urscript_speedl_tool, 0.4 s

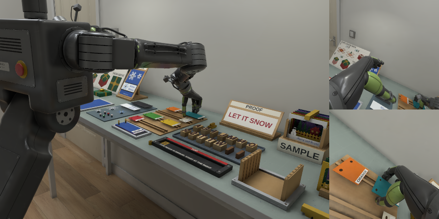R 140 389 1216, 1 100 1, 72 -1 70, 61, tips 15 9 125, 24 85 126, 7 85 126, -10 40 66, -21 39 59. L -261 55 1263, 85 51 8, -6 26 -96, 96, tips 15 12 123, 21 -106 124, 4 -106 125, -13 -107 122, -28 -104 102. Base. Camera 1229, 1 30 96, 100 -4 0

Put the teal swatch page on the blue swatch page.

speedl(in_tool([-0.001, 0.000, -0.001, 0.00, 0.00, 0.00]), a=5) # right
rq_move(118) # right
set_thumb([0.000, 0.013, 0.000]) # right
set_index([0.000, -0.010, 0.000]) # right
set_middle([0.000, -0.011, 0.000]) # right
set_ring([0.000, 0.000, 0.000]) # right
set_little([0.000, 0.000, 0.000]) # right
speedl(in_tool([0.000, 0.000, 0.000, 0.00, 0.00, 0.00]), a=5) # left
rq_move(0) # left
set_thumb([0.000, 0.000, 0.000]) # left
set_index([0.000, 0.000, 0.000]) # left
set_middle([0.000, 0.000, 0.000]) # left
set_ring([0.000, 0.000, 0.000]) # left
set_little([0.000, 0.000, 0.000]) # left
set_base([0.000, 0.000, 0.000])
